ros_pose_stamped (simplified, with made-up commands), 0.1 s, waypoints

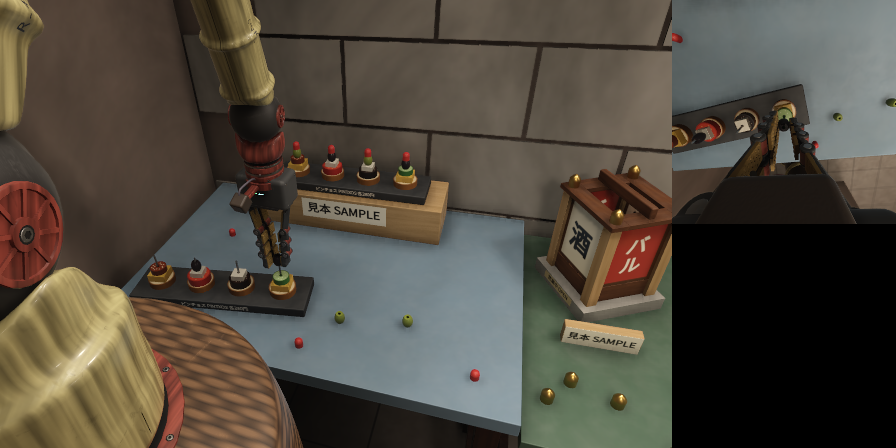R 538 106 113, 0 1 -100, 1 -100 -1, 17. Base. Camera -76 -282 685, 75 32 -58, 36 -93 -5
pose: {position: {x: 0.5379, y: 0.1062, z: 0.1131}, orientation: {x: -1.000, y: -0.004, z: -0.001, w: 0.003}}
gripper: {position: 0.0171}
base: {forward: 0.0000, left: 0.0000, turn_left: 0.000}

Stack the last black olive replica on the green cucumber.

pose: {position: {x: 0.5381, y: 0.1060, z: 0.0941}, orientation: {x: -1.000, y: -0.006, z: -0.003, w: 0.001}}
gripper: {position: 0.0142}
base: {forward: 0.0007, left: 0.0000, turn_left: 0.000}
